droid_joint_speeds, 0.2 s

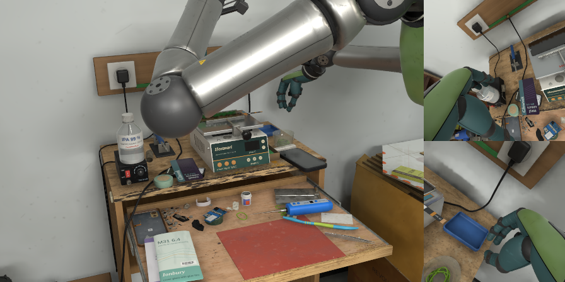R joints 56 2 -61 58 26 -51 42, 696 86 870, 8 18 -98, 96 23 12, 16, tips 15 31 124, 24 61 125, 6 62 125, -10 40 66, -21 39 59. L joints -4 63 18 128 47 -92 45, 429 439 1035, 0 0 -100, -92 -39 0, 96, tips 15 12 123, 21 -106 124, 4 -106 125, -13 -107 122, -28 -104 102. Camera -588 626 1265, 92 -21 -34, -24 -97 -4

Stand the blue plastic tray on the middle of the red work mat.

[0.02, -0.24, -0.08, -0.55, -0.08, 0.40, 0.14, 0.86, -0.002, -0.019, 0.010, 0.002, 0.016, 0.007, 0.000, 0.013, 0.007, 0.000, 0.000, 0.007, -0.001, 0.001, 0.006, 0.00, 0.00, 0.00, 0.00, 0.00, 0.00, 0.00, 0.00, 0.000, 0.000, 0.000, 0.000, 0.000, 0.000, 0.000, 0.000, 0.000, 0.000, 0.000, 0.000, 0.000, 0.000, 0.000]
